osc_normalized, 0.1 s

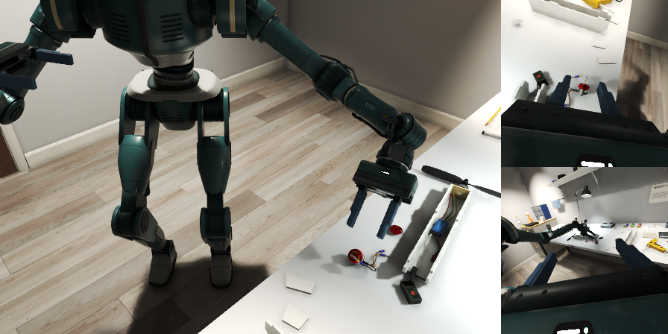R 428 -111 335, 16 99 -7, 99 -16 2, 110. L 570 493 84, 67 -42 -61, -58 -81 -8, 50. Camera 1127 288 631, -81 -2 -59, -3 100 0

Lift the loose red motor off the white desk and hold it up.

[0.000, 0.000, 0.000, 0.000, 0.000, 0.000, -1.00, 0.012, -0.006, -0.041, 0.000, 0.000, 0.000, 0.09]
